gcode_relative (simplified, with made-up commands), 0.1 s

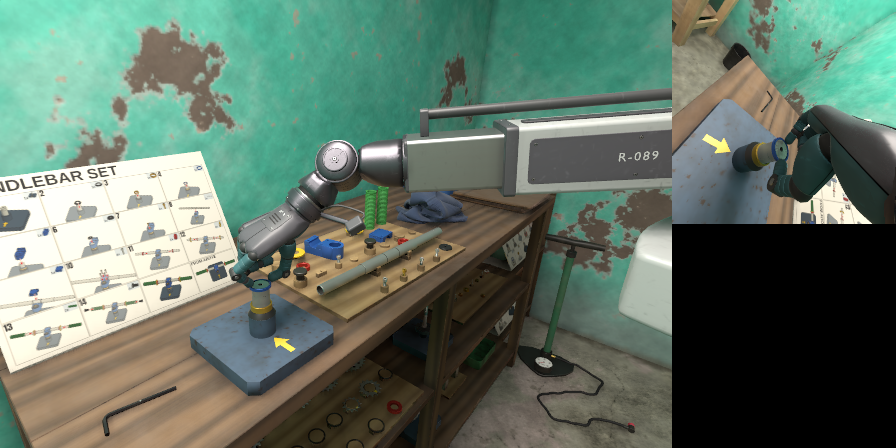R 484 561 111, 28 11 -95, -9 99 9, 9, tips 16 27 104, 17 68 106, 6 33 77, -8 29 70, -17 31 62. Base. Camera -53 769 433, 78 -51 -36, -55 -84 2

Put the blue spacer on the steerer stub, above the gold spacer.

G91 G1 X0.0 Y0.0 Z-2.0 A0.0 B0.0 C0.0 S0.0
